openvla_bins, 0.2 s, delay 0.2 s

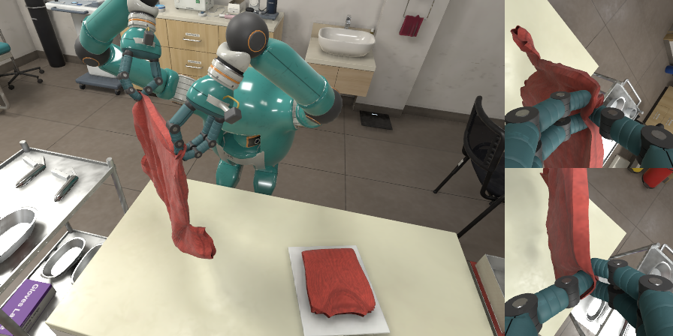R -267 -173 711, -8 99 13, -82 1 -57, 0, tips 0 -5 142, 12 6 145, -12 6 144. L -133 -35 567, -53 80 28, -67 -19 -72, 0, tips 0 6 143, 12 -6 145, -12 -5 144. Base. Camera 1545, 5 -76 -64

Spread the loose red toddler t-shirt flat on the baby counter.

134 131 136 128 128 128 0 128 128 128 128 128 128 128 128 128 132 131 133 128 128 128 0 128 128 128 128 128 128 128 128 128 128 128 128
